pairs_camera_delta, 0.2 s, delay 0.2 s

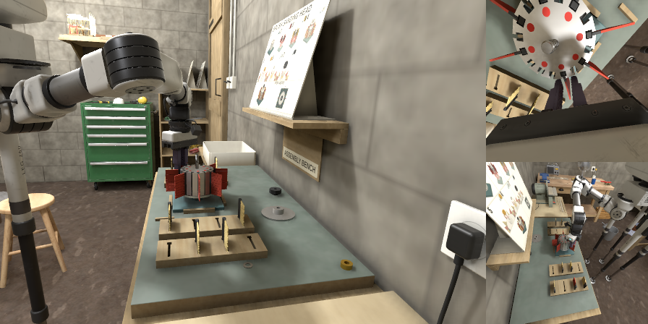R -199 20 935, -4 97 24, -53 18 -83, 17. Base. Camera 377, 3 -97 -24

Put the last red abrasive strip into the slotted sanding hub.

position x=+1 y=-35 z=+3 rotation rx=+0.2 ry=-6.2 rz=-1.5 | base forward=+0 left=+0 turn_left=+0.0
